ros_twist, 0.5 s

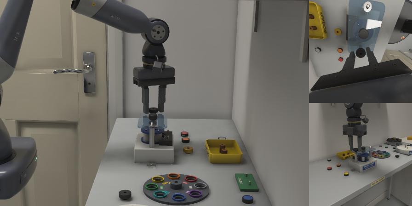R 518 114 973, -1 -1 -100, -92 -38 1, 36. Camera 499 -1178 1340, 2 96 -26, 100 -1 1

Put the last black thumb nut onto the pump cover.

twist: {linear: {x: -0.004, y: -0.019, z: 0.066}, angular: {x: 0.00, y: 0.00, z: 0.42}}
gripper: {position: 0.036}
